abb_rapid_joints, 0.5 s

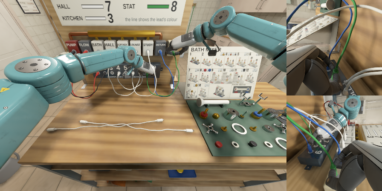R joints 118 32 -91 59 123 -51 -83, 734 -159 239, 67 7 -74, -1 100 8, 3, tips 17 34 107, 18 58 108, 7 45 63. L joints 111 6 -101 51 110 -37 -68, 734 -25 110, 65 3 -76, 4 100 7, 3, tips 18 -34 107, 18 -58 109, 7 -45 62. Torso joints 201. Base. Head 0 41. Camera 198 0 412, 75 0 -66, 0 -100 0
T_ROB_R: MoveAbsJ [118.0,32.0,-90.6,58.8,122.8,-50.7,-82.9], vmax, fine, tool0;
T_ROB_R: g_MoveTo 2.9;
T_ROB_R: Set_thumb [17.3,33.8,106.5];
T_ROB_R: Set_index [18.3,58.1,108.2];
T_ROB_R: Set_middle [6.8,45.3,62.6];
T_ROB_L: MoveAbsJ [110.6,6.1,-101.1,50.7,109.7,-37.5,-67.9], vmax, fine, tool0;
T_ROB_L: g_MoveTo 2.7;
T_ROB_L: Set_thumb [18.0,-33.8,106.8];
T_ROB_L: Set_index [18.4,-57.6,108.5];
T_ROB_L: Set_middle [6.7,-45.4,62.3];
Set_torso [201.3];
Set_base [0.0,0.0,0.0];
Set_head [0.1,41.3];

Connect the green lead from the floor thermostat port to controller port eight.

T_ROB_R: MoveAbsJ [117.8,31.2,-90.2,56.7,123.1,-51.4,-84.0], vmax, fine, tool0;
T_ROB_R: g_MoveTo 0.0;
T_ROB_R: Set_thumb [20.3,55.8,92.5];
T_ROB_R: Set_index [23.3,38.1,94.2];
T_ROB_R: Set_middle [6.8,45.3,62.7];
T_ROB_L: MoveAbsJ [110.1,5.2,-100.2,48.3,110.4,-38.4,-69.8], vmax, fine, tool0;
T_ROB_L: g_MoveTo 0.0;
T_ROB_L: Set_thumb [21.0,-56.7,91.8];
T_ROB_L: Set_index [23.4,-36.6,93.5];
T_ROB_L: Set_middle [6.7,-45.4,62.4];
